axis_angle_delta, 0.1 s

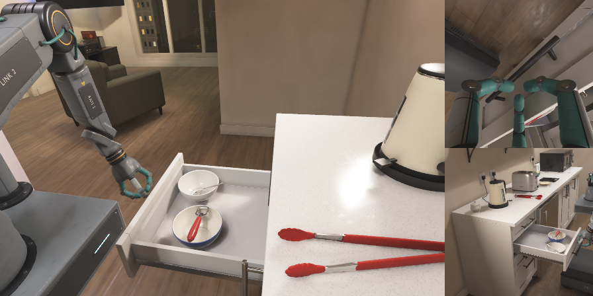R 56 452 692, 41 -1 -91, 88 26 40, 19, tips 0 -17 133, 15 9 133, -15 9 133. Camera 483 -133 1257, -21 84 -51, 98 21 -5

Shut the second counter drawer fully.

position: 0.0 0.0 -0.1; rotation: 0.68 0.70 0.22 0.1; gripper: 1.9; thumb: 0.0 -0.1 0.0; index: 0.0 0.0 0.0; middle: 0.0 0.0 0.0
